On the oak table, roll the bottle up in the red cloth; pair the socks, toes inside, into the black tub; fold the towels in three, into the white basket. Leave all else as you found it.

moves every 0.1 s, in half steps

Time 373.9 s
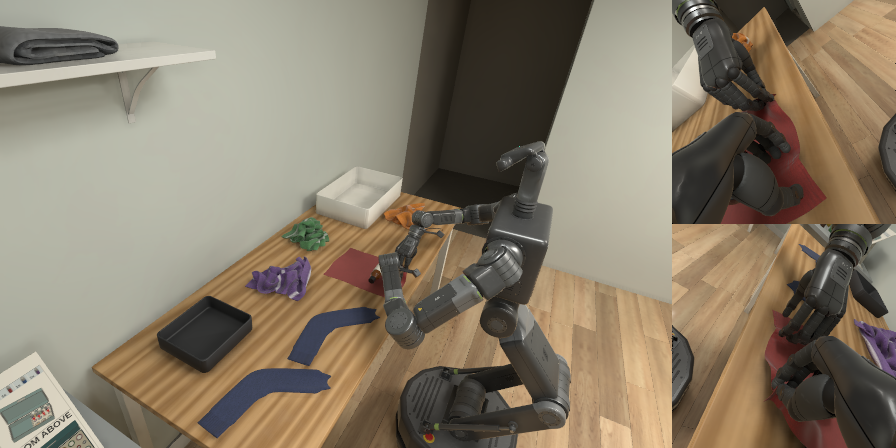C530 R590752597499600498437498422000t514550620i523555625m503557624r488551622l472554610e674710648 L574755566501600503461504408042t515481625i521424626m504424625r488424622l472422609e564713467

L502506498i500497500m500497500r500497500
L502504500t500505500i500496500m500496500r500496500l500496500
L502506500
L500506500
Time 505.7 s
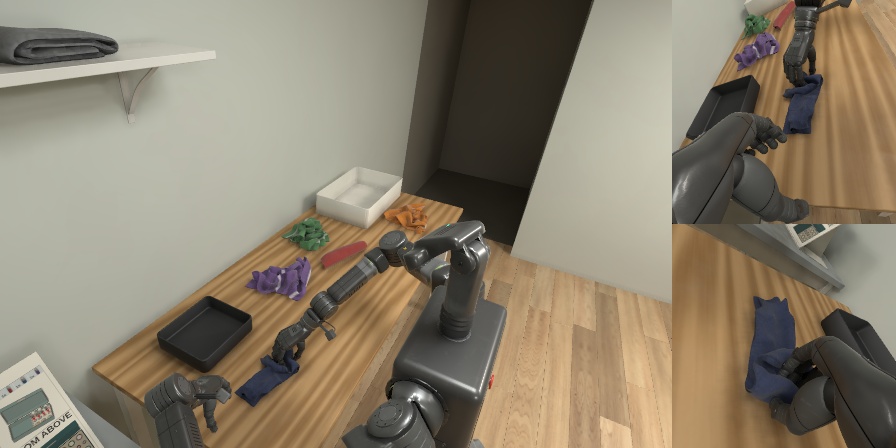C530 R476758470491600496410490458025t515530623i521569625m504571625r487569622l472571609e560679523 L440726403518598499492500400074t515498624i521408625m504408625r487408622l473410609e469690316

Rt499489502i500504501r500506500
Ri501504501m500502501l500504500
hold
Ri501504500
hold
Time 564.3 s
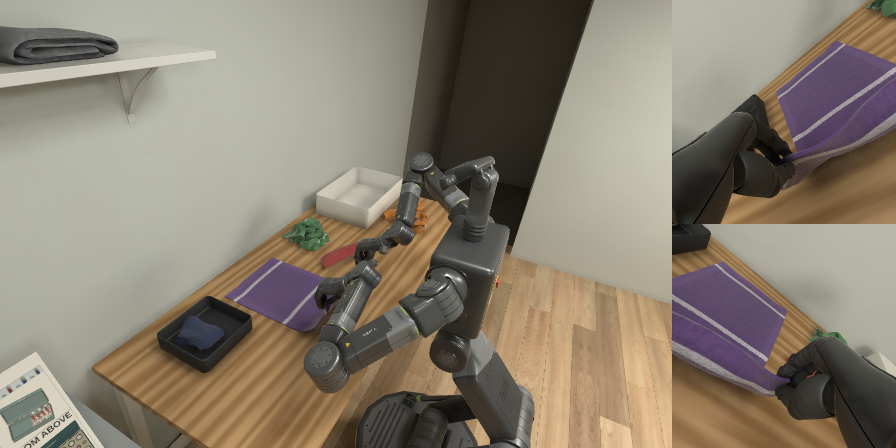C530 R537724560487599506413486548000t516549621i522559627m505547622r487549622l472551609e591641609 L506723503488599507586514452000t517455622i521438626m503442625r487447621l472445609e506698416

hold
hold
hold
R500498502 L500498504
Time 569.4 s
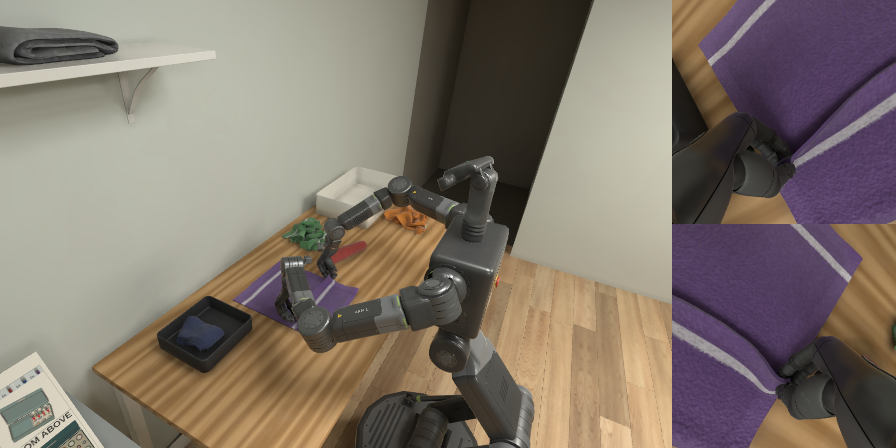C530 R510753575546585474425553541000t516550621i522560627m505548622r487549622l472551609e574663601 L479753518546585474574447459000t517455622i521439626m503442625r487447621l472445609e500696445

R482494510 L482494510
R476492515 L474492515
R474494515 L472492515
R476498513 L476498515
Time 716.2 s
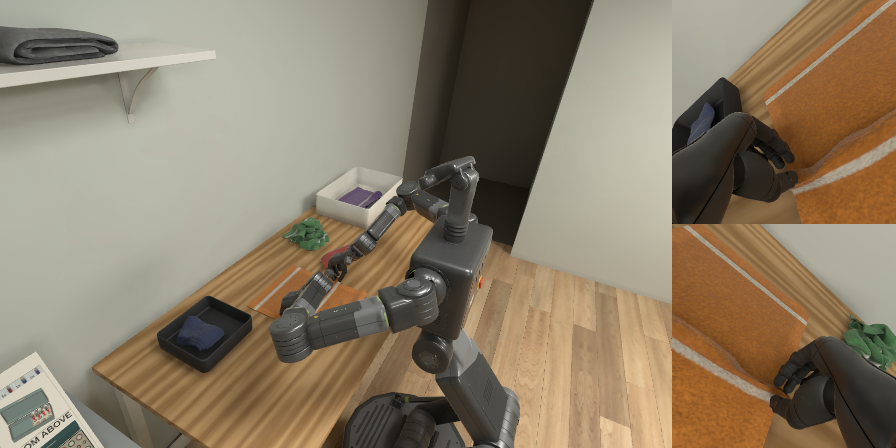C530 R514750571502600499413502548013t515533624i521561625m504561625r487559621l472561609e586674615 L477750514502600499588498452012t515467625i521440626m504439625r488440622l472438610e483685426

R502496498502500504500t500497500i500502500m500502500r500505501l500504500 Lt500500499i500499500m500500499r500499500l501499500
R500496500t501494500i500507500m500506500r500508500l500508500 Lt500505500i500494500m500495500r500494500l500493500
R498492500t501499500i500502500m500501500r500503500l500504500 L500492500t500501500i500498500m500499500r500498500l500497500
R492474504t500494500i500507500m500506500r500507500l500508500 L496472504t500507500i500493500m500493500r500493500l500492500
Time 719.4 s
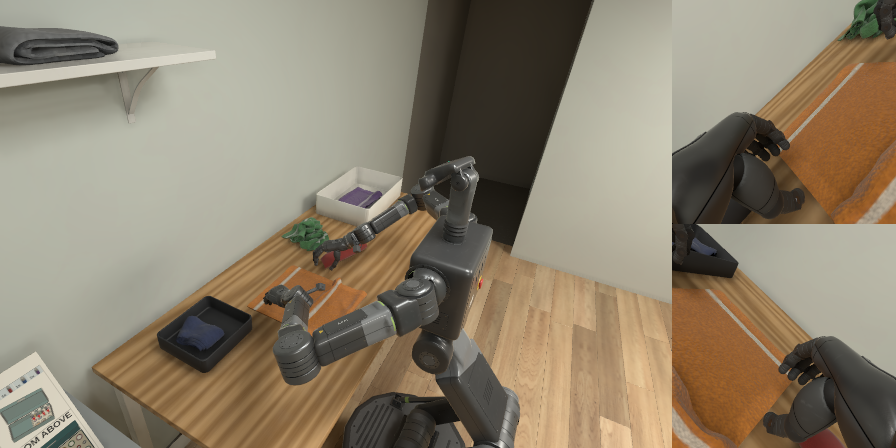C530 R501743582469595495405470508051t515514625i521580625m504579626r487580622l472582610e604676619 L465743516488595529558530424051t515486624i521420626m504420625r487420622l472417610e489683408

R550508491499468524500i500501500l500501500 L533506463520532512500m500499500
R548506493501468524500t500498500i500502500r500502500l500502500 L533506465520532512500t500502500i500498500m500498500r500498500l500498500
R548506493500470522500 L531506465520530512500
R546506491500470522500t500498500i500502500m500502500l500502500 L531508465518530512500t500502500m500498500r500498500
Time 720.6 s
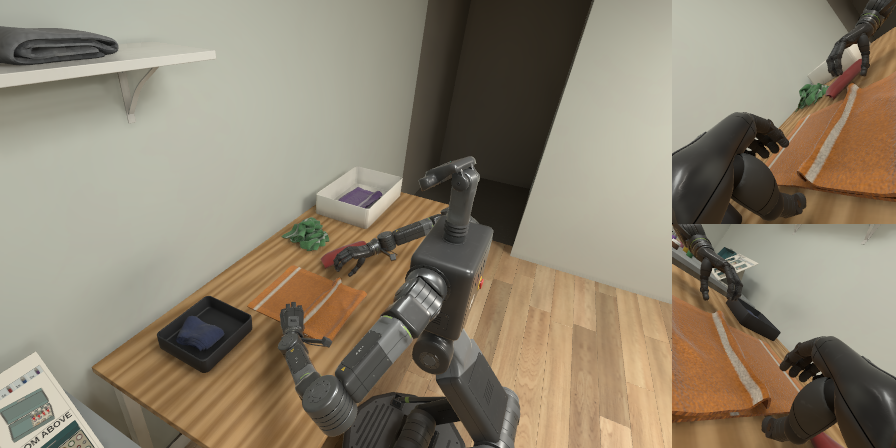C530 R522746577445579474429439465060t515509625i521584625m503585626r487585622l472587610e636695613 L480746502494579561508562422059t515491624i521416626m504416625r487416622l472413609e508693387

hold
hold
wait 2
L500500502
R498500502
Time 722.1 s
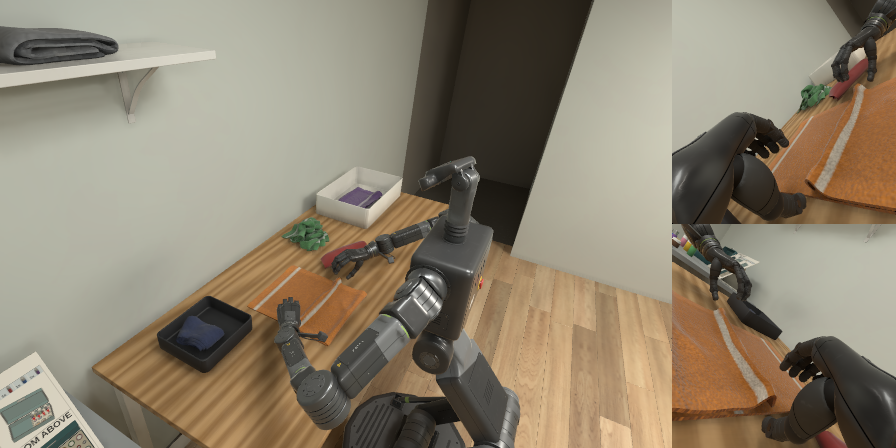C530 R519749576445579473429439466060t515509625i521584625m503585626r487585622l472587610e633699612 L476744507494579561508562422060t515491624i521416626m504416625r487416622l472413610e503693391

R478512486 L481488540
R478508484 L487496538
R476504479 L491502536
R473500477 L495510536
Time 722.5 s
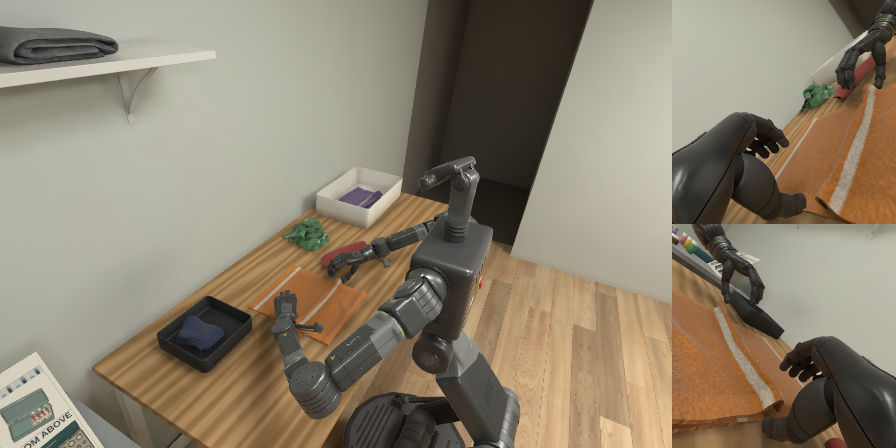C530 R515751573445579473429439465060t515509625i521584625m503585626r487585622l472587610e628702612 L473743515494579561508562422060t515491624i521416626m504416625r487416622l472413610e499694397

R471498475 L497514536
R474498479 L499514530
R474498485 L500512522
R474498495 L506506510
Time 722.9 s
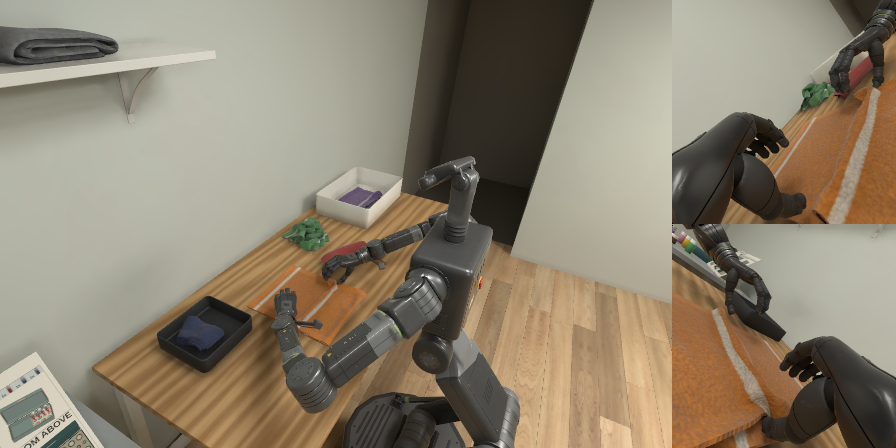C530 R509751569445579473429439465060t515509625i521584625m503585626r487585622l472587610e623703612 L472746520494579561508562422060t515491624i521416626m504416625r487416622l472413610e497697402

R474498503 L512504502
R474496509 L518500494
R472494513 L522500490
R470494515 L524500487
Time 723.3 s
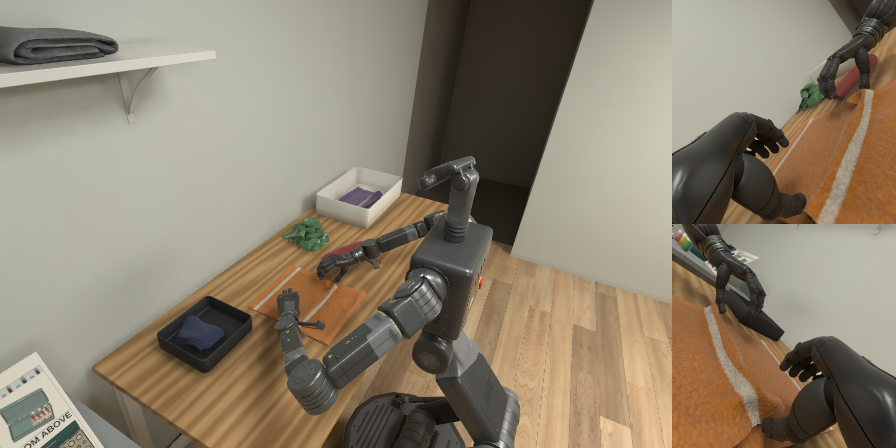C530 R504751570445579473429439465060t515509625i521584625m503585626r487585622l472587610e618703612 L475747520494579561508562422060t515491624i521416626m504416625r487416622l472413610e498698401

R470494515 L524498487
R472494513 L522496490
R474490513 L520494490
R478482514 L514484490
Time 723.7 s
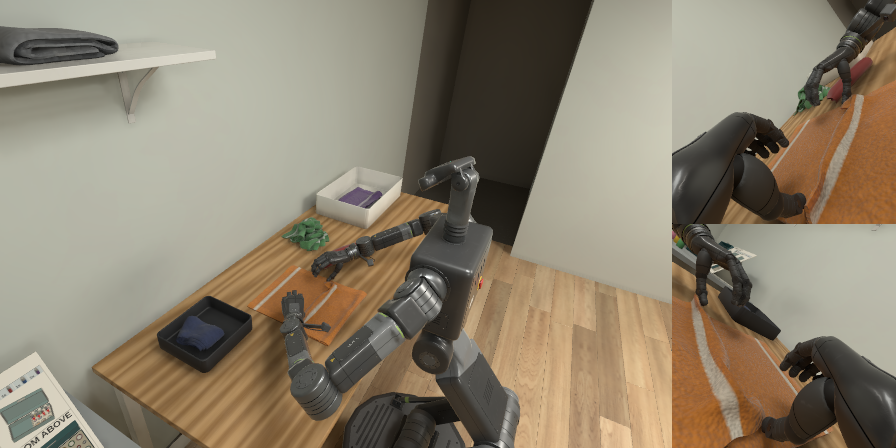C530 R499750573445579473429439465060t515509625i521584625m503585626r487585622l472587610e613702612 L479746518493579561508562422060t515491624i521416626m504416625r487416622l472413610e500699398

R482470514 L508474490
R488462516 L504466490
R492462514e496480508 L502468490
R496474510e500490504 L502476494
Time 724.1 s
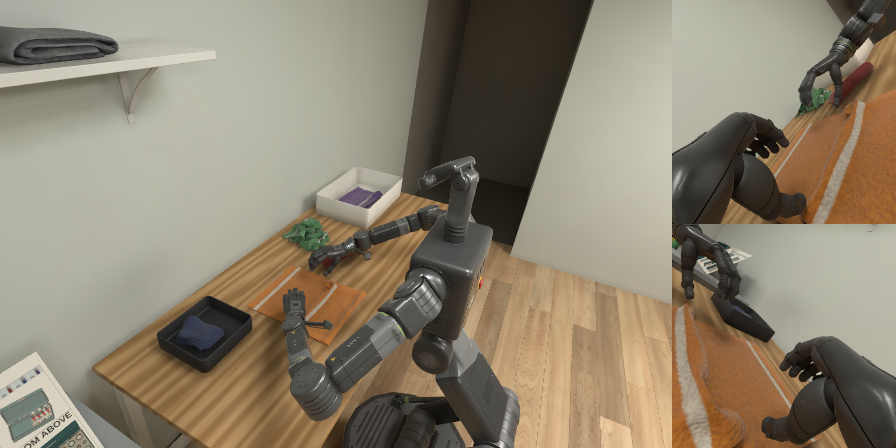C530 R496744576445579473429439465060t515509625i521584625m503585626r487585622l472587610e610698614 L480741516493579561508562422060t515491624i521416626m504416625r487416622l472413610e500694396

Re500498500
hold
hold
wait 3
R502496498
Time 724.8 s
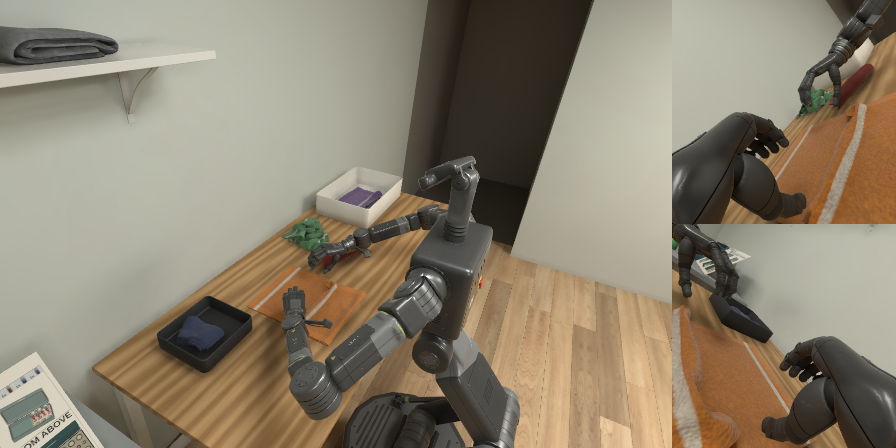C530 R495743577445579473429439465060t515509625i521584625m503585626r487585622l472587610e611697614 L480740516494579561508562422060t515491624i521416626m504416625r487416622l472413610e500693396

hold
hold
hold
R510498494500504496500i500499500m501499500 L508498496496494498500
R522496490502510492500t500501500r500499500 L512498494490488496500t500499500l500501500
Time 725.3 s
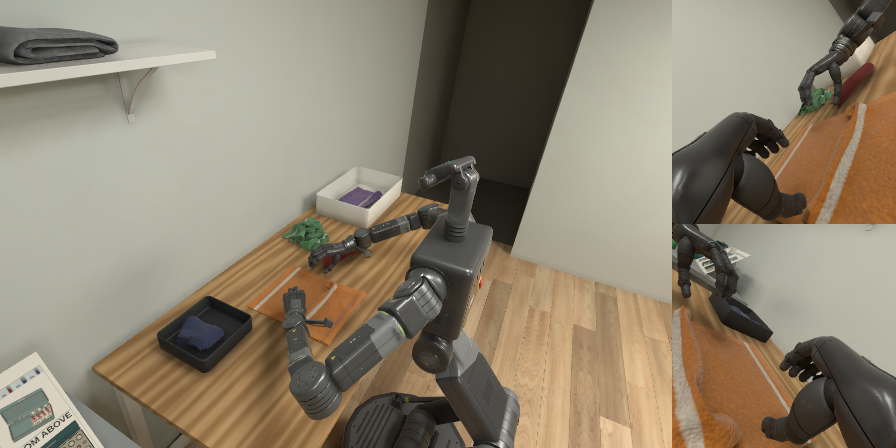C530 R496743576446580474427440467060t515509625i521584625m504584626r487585622l472587610e611697614 L480740515493580560510560421060t515491624i521416626m504416625r487416622l472413610e500693395

R532494485504516486500 L516496490486482494500m500501500
R536494483504520482500t501500500l501499500 L518496490484480494500m501500500
R540494481504522480500t500501500 L520496486482478492500t501495500i500502500m500501500
R544494479504524478500i500499500r500499500 L520498486478476492500t500499500i500501500m500501500r500501500l500501500e480458506
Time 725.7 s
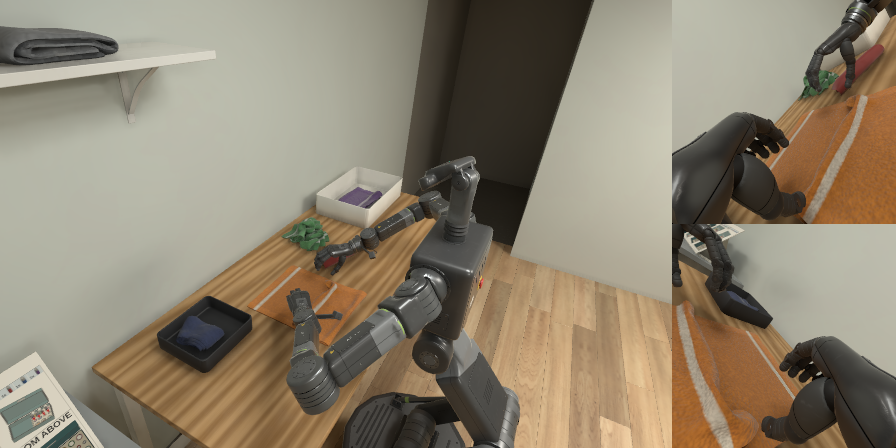C530 R503742573452586483417449476059t515510625i521584625m504584626r487584622l473586610e611685618 L483740513489586549524551417056t515488624i521417626m504416625r487416622l472414610e498687395

R547494477503526476500m500499500 L522498486476474491500t500495500i500502500m500502500
R550496479505528474500 L524498485476472491500t500501500i500500499m500501500
R551496477505530474500 L526498483476472491500
R551496475505530474500i500499500r500499500l500499500 L526500483476472491500r500501500
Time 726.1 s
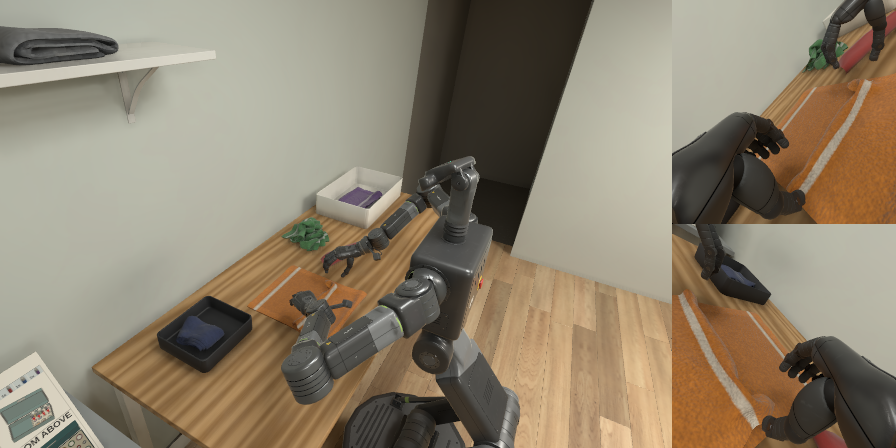C530 R513742569465593493407464492058t515510625i521583625m504583626r487583622l473585610e608673620 L488740509487594533542535416055t515488624i521418625m504417625r487417622l472415610e495682397

R549496475505530474500t500505499i500497500m500499499 L526500483476470491500
R549498477503528476500t501500500i500499500 L526500483478470490500i500501501m500501500l500501500
R547498477504528478500t500505500i500497500m500498500e468488495 L528500483480470490500
R545498477502530480500t500499500i500500501m500499500r500499500l500499500e464490495 L528502483484470492500m500501500r500501500
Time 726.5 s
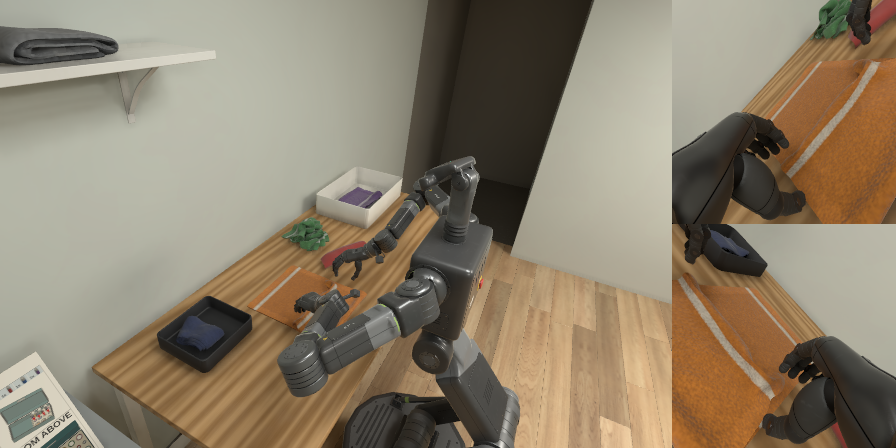C530 R523742565479598501403479509053t515513624i521580625m504582625r487583622l473584610e604669620 L493741505489598517560520423055t515488624i521418626m504418625r487417622l472416610e492683402

R541496477502528484500 L528502485486472492500t500499500
R539498477500528488500i500501500 L528504485490472494500e485514534
R537506475500528492500 L532512485492472494500m500501500
R535518475500530494500t500501500 L536520487496470496500l500501500
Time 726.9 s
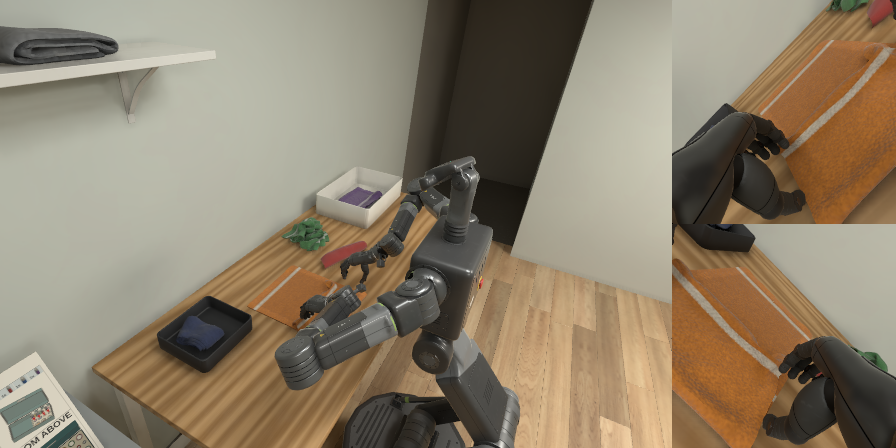C530 R531742561487599504405486528054t515512624i521581625m504581625r487582622l473583610e597671619 L498743502490599509574513434054t515488624i521419626m504419625r487418622l472416610e489686409

R531530473500532494500t500501500 L540532489496468496500i500501500
R527540471498532496500r500499500 L540540491498468496500r500501500
R521546474498526496500i500499500m500499500 L536544493498474498500t500495500i500503500m500501500
R516544480500518498500e465548477 L526544495498482498500t500499500i500501500
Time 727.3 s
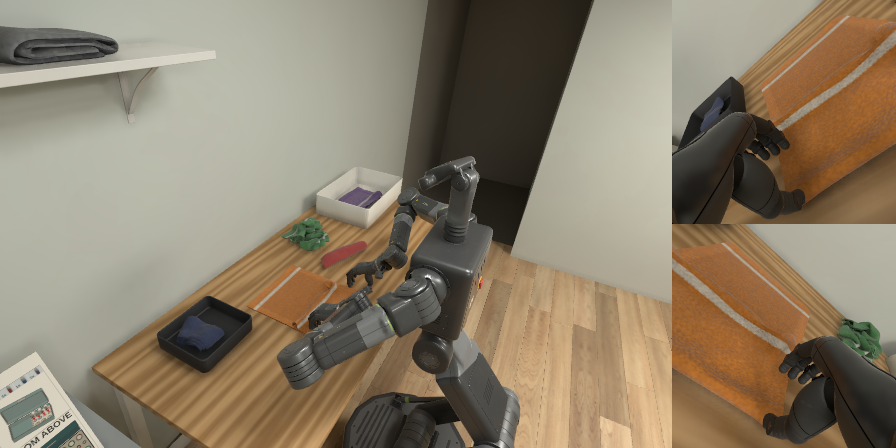C530 R536750556490599505412489546053t515513624i521581625m504581625r487581622l473583610e588681614 L505750500491599506586511449051t515486625i521420626m504419625r487419622l472417610e490696417

R510540490e478532482 L516540498498490500500
R506534496500504500500e490520490 L506534500
R504530500 L504528500
R502522498 L502522500
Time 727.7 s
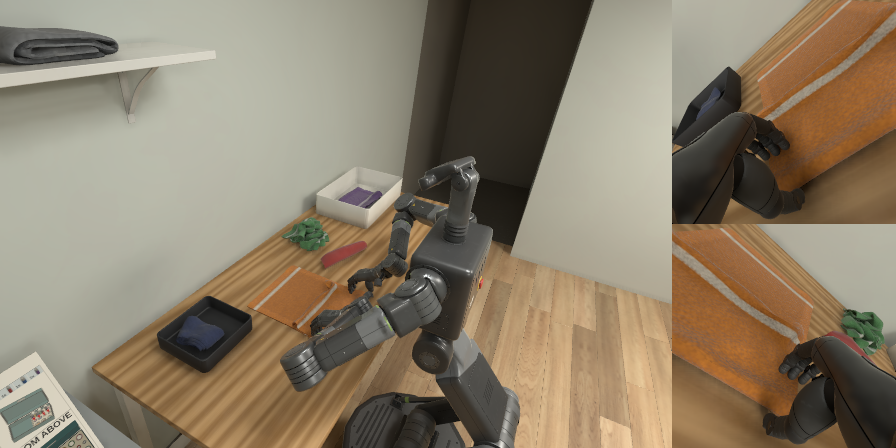C530 R537757555491599505413489548053t515513624i521580625m504580625r487581622l473583610e586686612 L507757500491599505587511452051t515486624i521420626m504420625r487419622l472417610e491701419

R502514498 L502514498
R500506500
L500504498
Rm499500501 Lt500501500
Li500500499
Rt500503500i500499500r500495500l500496500 Lt500498500i500502500r500505500l500504500
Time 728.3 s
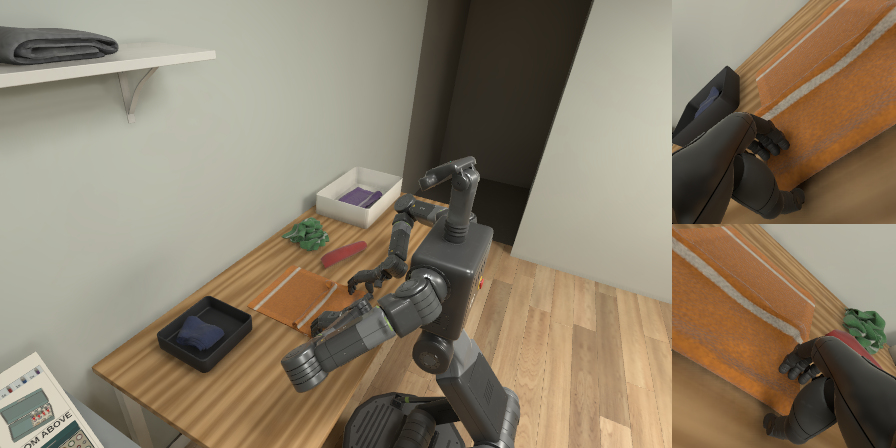C530 R537758555491599505413490548052t515513624i521580625m504580625r487581622l473583610e586687612 L507758500491599505587511452051t515486624i521420626m504419625r487419622l472417610e492702419

Rt501512499i500494499m500497499r500494500l500493500 Lt501490499i500506499m500503499r500507500l500506500
Rt502522497i500489499m500495499 Lt501481497i499510499m500505499
Rt502526495i500486498m500492498r500497500 L500504500t502476495i499513498m500507499l500504500
Rt500492501i500502501m500500501r500503500l500503499 Lt499507501i500498501m500500501r500497500l500497500
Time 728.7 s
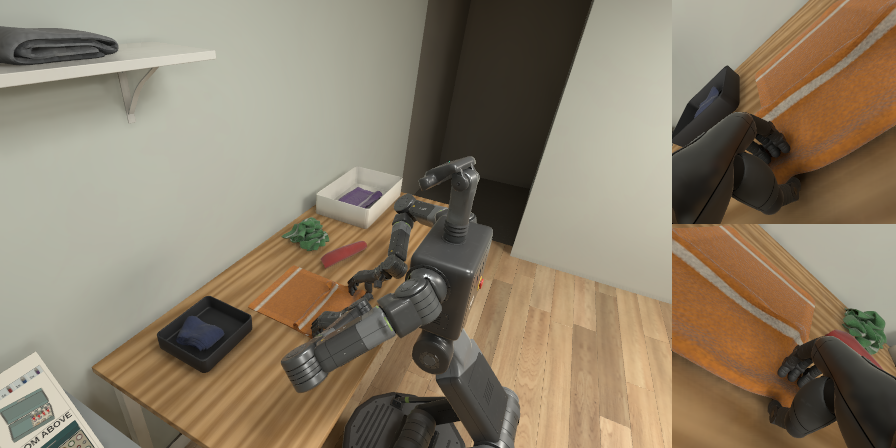C530 R537758555490599505413489548028t516532622i521572625m504576624r487575622l473577610e586687612 L507758500491599505587511452030t516470622i521427625m504423624r487426622l472423610e492702419

Ri500507501 Lt499516502i500493501
Rt499481503i500510501m500505502 Lt499518503i501491501
Rt499494501i500505501m500501501r500499500l500499500 Lt500506501i500496500m500500501r500500499l500501499
Lt500503501m500501501
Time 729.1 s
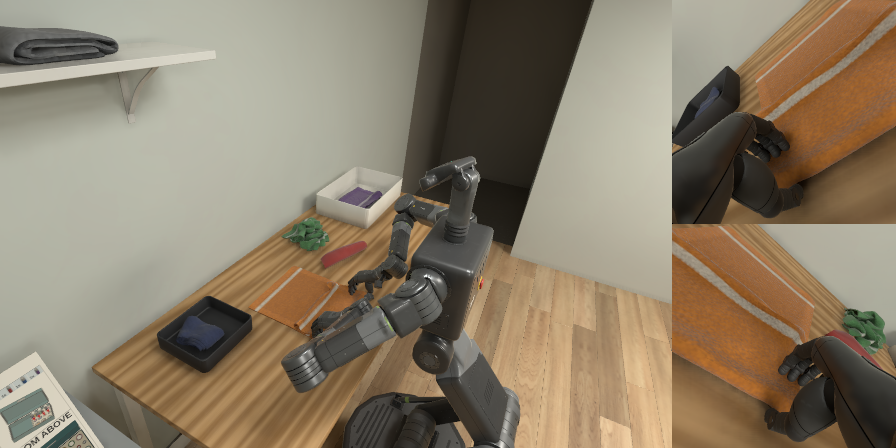C530 R537758555490599505413489548045t515518624i521579626m504577625r487578622l473580609e586687612 L507758500490599505587511452045t515482624i521422625m504423625r487422622l472420609e492702419

Rt499500500r500495500l500495500 Lt500500501m500500501r500504500l500503500
Rt500509499i500495499m500497499r500495500l500495500 Lt500490499i500505500m500502500r500505500l500504500
Rt501520496i500490498m500495499 Lt501478495i500511498m500505498
Rt502529492i500484497m500492498 Lt502470491i500516497m500508497l500503500
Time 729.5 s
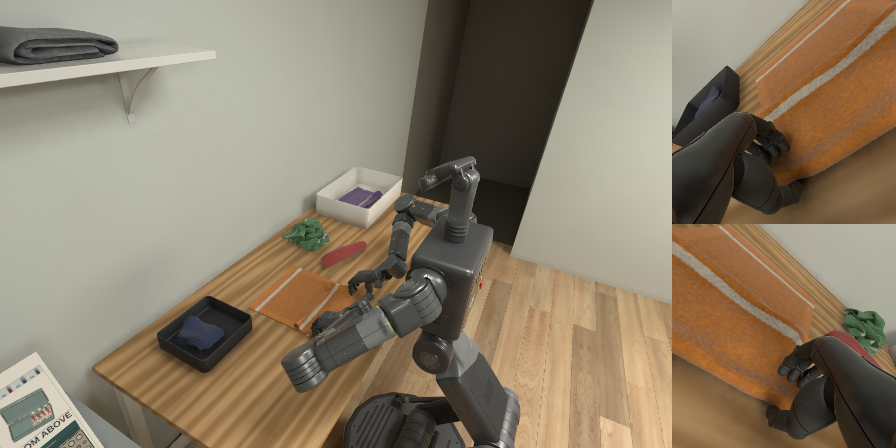C530 R537758555490599505413489548034t515526623i521575625m504575625r487573622l473574609e586687612 L507758500490599505587511452033t515474624i521426625m504424625r487427621l472425609e492702419

Rt501517495i500489498r500497500l500497500 Lt502481494i500512498m500508498r500503500l500504500
Rt500504500i500495500m500495500r500495500l500496500 Lt500497500i500505500m500505500r500504500l500505500
Rt500497502r500496500 Lt500503502i500502500
Rt499492503i500500501m500500501r500499500l500500501 Lt499509503i500500501m500500501r500500501l501500500
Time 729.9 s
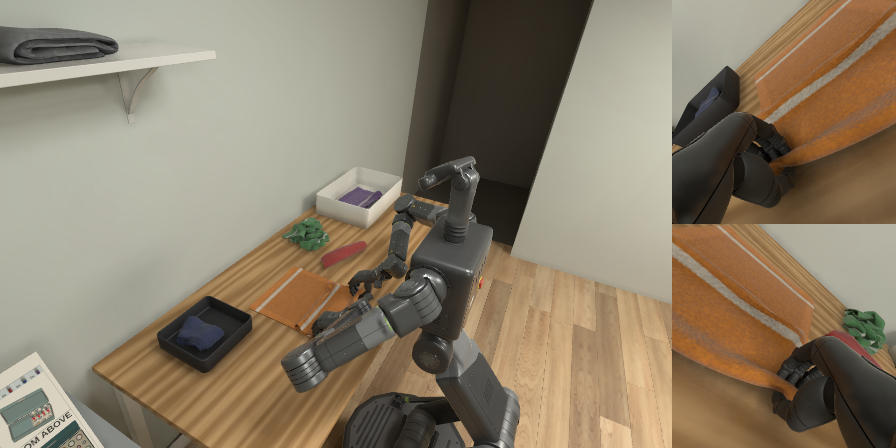C530 R537758555490599505413489548016t516538621i521568625m504569624r487569622l473571609e586687612 L507758500490599505587511452014t516461620i521433624m504430624r487431621l472430609e492702419

Rt499487503i500503501m500502501r500503500l500503500 Lt499515504i500497501m500498501r500497500l500497500
Rt499486503i500504501r500504500 Lt499516503i500496501l500496500
Rm500503501l500502500 Li500495501m500498501l500497500
Ri500504500 Li500495501
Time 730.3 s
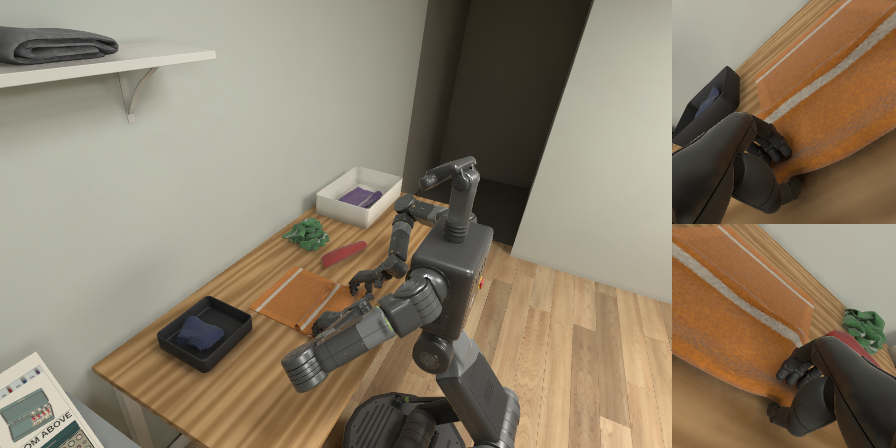C530 R537758555490599505413489548031t515525624i521570625m504571625r487572622l472574609e586687612 L507758500490599505587511452031t515476624i521431625m504429625r487428621l472426609e492702419

Rt500496500l500501500 Lm500498501r500499500
Ri500503500 Li500496500
Rt500496500 Lt500502500m500498501
hold
Rt500503499i500499500m500500501r500496500l500496500 Lt500497500i500502500m500500501r500504500l500504500
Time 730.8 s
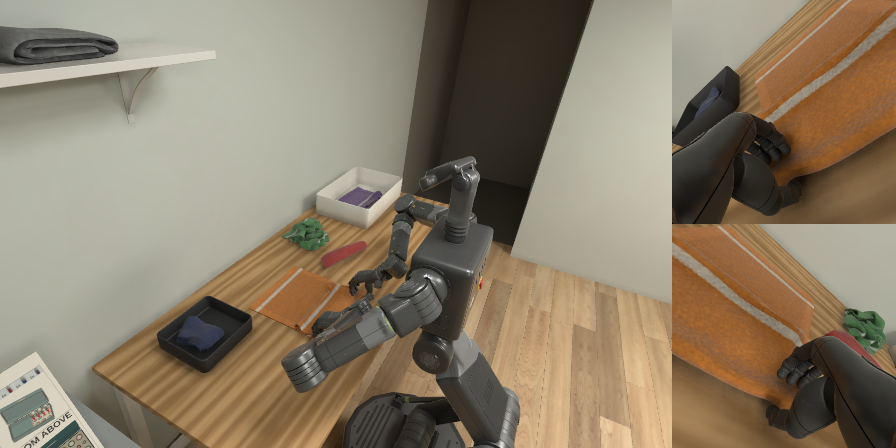C530 R537758555490599505413489548035t515522624i521572625m504571625r487572622l472574609e586687612 L507758500490599505587511452035t515478624i521427625m504429625r487428621l472426609e492702419

Rt501515497i500493499m500497500r500495500l500494500 Lt501482496i500509498m500504499r500505500l500505500
Rt502526492i500487497m500494498r500495500l500495500 Lt503469490i500517496m500508498r500505500
Rt503528490i500485496m500492497r500497500l500497500 Lt504466487i500519495m500510497r500504500l500503500
Rt503525490i500485496m500491498r500496500l500497500 Lt503475488i499517495m501510497r500504500l500504500
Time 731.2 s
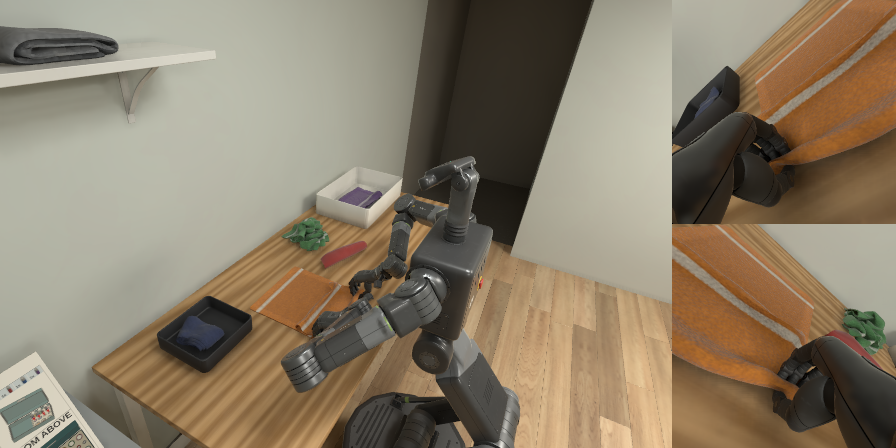C530 R536758555490599505413489548010t517541620i521564624m504567623r487567622l472569609e586687612 L507758500490599505587511452007t517458619i521436623m504435623r487434621l472431609e492702419

Rt501516494i499489497m500493499l500497500 Lt502484494i499513497m501507499r500504500l500505500
Rt502520491i499485496m501492499r500497500l500497500 Lm500506499r500504500l500505500
Rt501517492i499486496m501492498r500496500l500497500 Lt501488495i500512497r500503500l500504500
Rt501521490i500484495m501491498l500497500 Lt501486494i500513496m500506499r500504500l500503500
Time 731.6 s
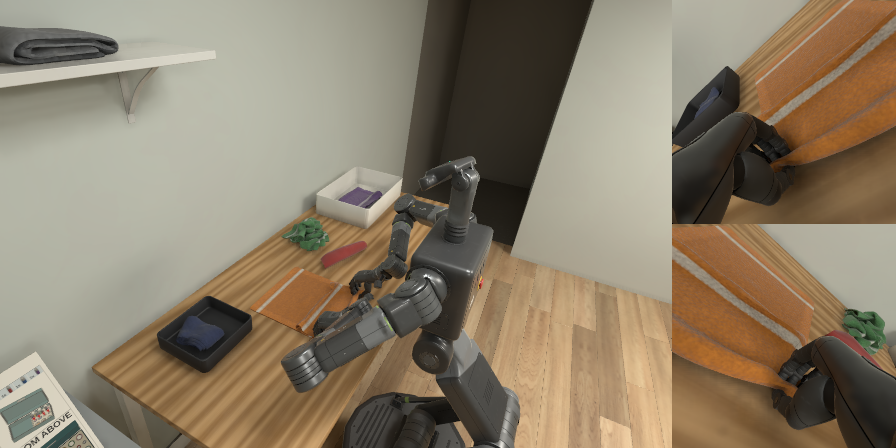C530 R537758555490599505413489548007t518542620i520563624m504565624r487563622l472565609e586687612 L507758500490599505587511452006t516458620i521437624m504437624r487438621l472437609e492702419

Rt501519491r500496500l500497500 Lt501488495i500512497l500503500
Rt502526486i500481493m500489497l500497500 Lt503478489i499518494m501508498
Rt502527485i499480493 Lt503476487i499519493m500509497
Rt501529483i499479492m500489496r500498499 Lt504471484i499521492m500510497r500501500l500501500
Rt501529483i499478492m500489496r500497499l500498500 Lt504470483i499522491m500511496r500502500
Ri499478491m501488496 Ll500501500
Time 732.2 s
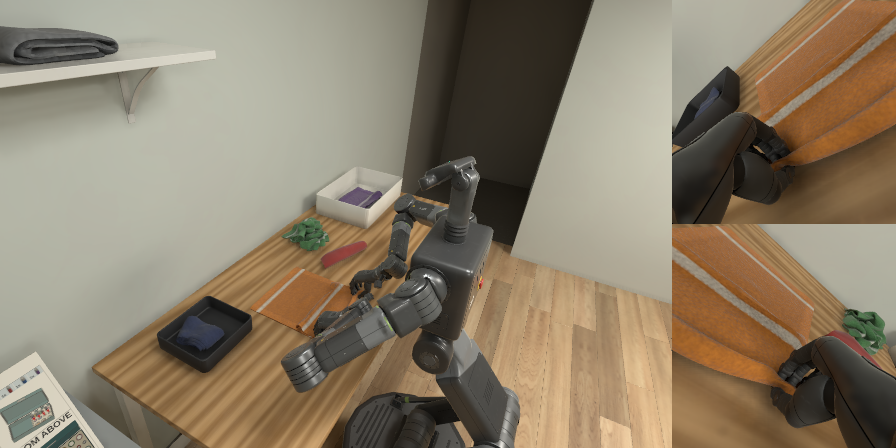C530 R537758555490599505413489548005t520543621i522563625m504562624r487560622l472561609e586687612 L507758500490599505587511452004t515457621i518437624m504439624r487442621l472440609e492702419

Rt501530482 Lt505470482i500523491m501511496r500502500l500502500
Ri498477491r500498500l501499500
Lt506470482i503524491m501511496
Rt501531482m500488496r500498500l500499500 Lt506469482m501512496r500501500
Ri496477490l500499500 Lr500502500l500501500
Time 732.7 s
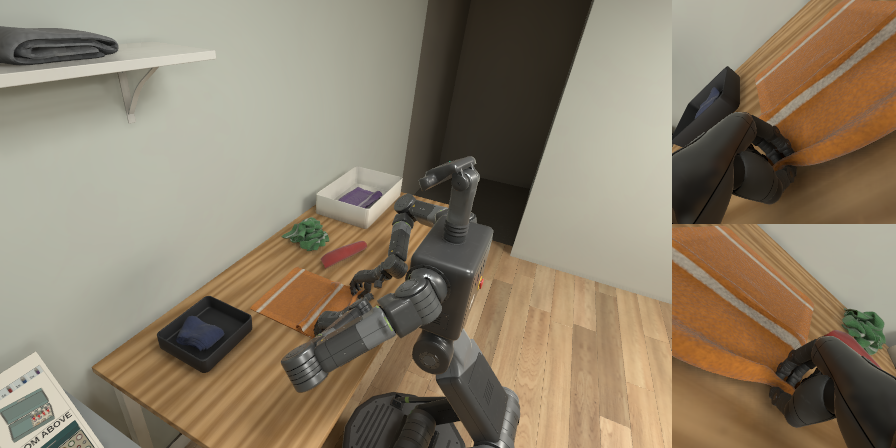C530 R537758555490599505413489548004t522543621i524562625m505561625r487558622l473559609e586687612 L507758500490599505587511452004t519458621i527439625m505439624r487443621l472442609e492702419

Ri496477490r500498500l500498500 Lt502467481
Rt500532481i496476490m500487495 Li490521491m500513495r500502500l500502500
hold
Rr501498500
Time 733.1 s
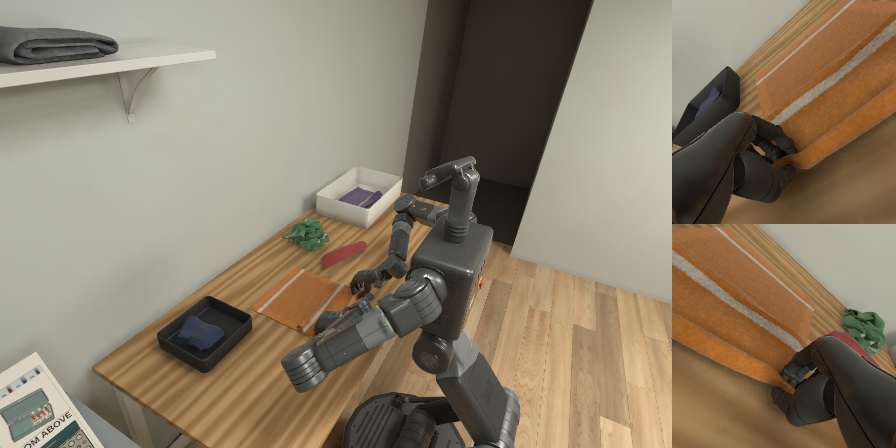C530 R537758555490599505413489548002t519544621i515562625m504560625r487556622l473557609e586687612 L507758500490599505587511452002t517457621i527439625m505440625r487445622l472443609e492702419

Lt504468481i492524490r500501500
Ri504476490
R502500502 L498500498m500513495r500501500l501501500e496492500
R498480504498500496500 L496482500498500496500t504467480e490482500
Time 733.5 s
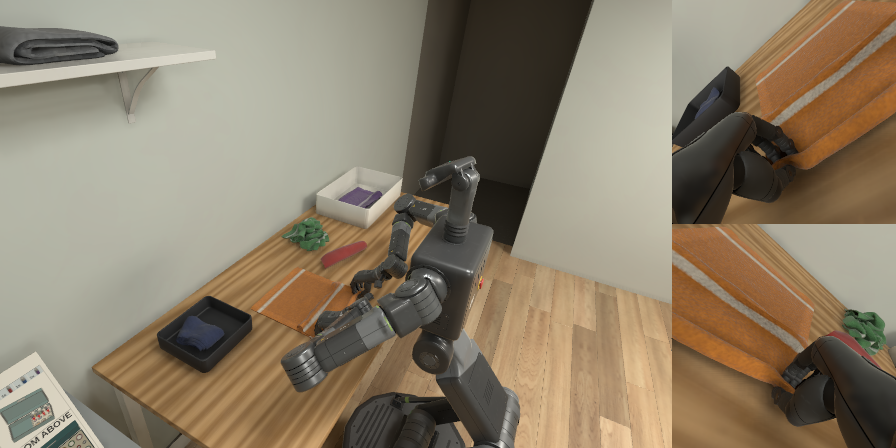C530 R537757555490599505413489548002t519544621i515562625m504560625r488556622l473557609e585687612 L507757500490599505587511452002t517457622i528440625m505440625r487446622l472444609e491702419

R494458508498500494500t502531481 L490460502496500494500m500514494r500502500e486472500
R486436512496500492500i504475490 L482438504496500492500t504466480l500501500e482462500
R482428514496500492500 L480428506496500492500i491523490e480456502
R478428516496502494500l500499500 L474428509496500494500e480454502
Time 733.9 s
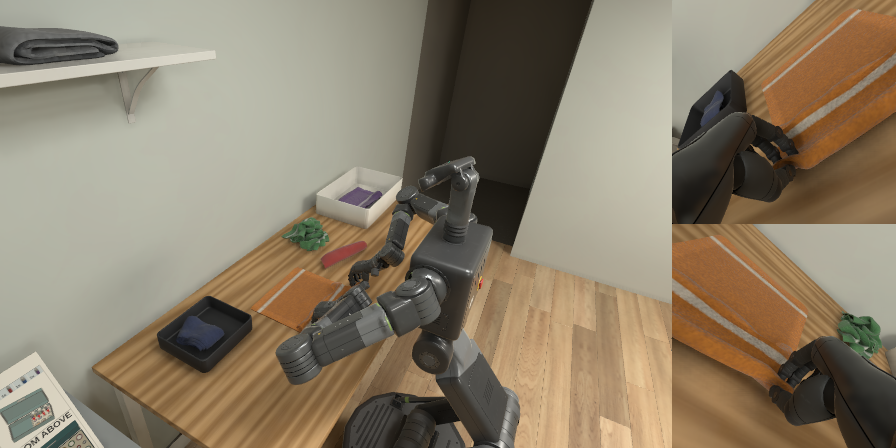C530 R534746557495600503412495548002t523544621i523562625m504560625r488555622l473557609e586679614 L504746501495600503587505452002t517457622i528440626m504440626r487447622l473445609e488695419

R474430517498502494500t499532481m500488495r500499500 L472430513498500494500e484456502
R468436519498500496500 L464436517498500496500i492524489e484458504
R461438523498500496500l500499500 L460438519498500496500t504465479e486458506
R457444527498500496500t498533480i496475489m501487494r500499500 L455444523496500496500i493525489
